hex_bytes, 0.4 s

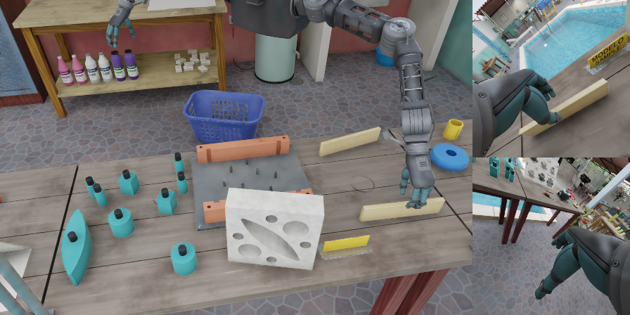R -518 658 1558, 0 100 0, -60 0 -80, 96, tips 15 -12 123, 21 106 124, 4 106 125, -13 107 122. L 486 786 704, 0 100 -1, -12 1 99, 37, tips 15 -21 125, 23 -73 126, 6 -73 126, -10 -40 66. Base. Camera 1721, -1 66 75, 100 2 0

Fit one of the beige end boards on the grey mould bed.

8008008008008008000008008008008008008008008008008008008008018058E67E47FF802C117FE7A380080184A7FD80084F7FF800800800800800800
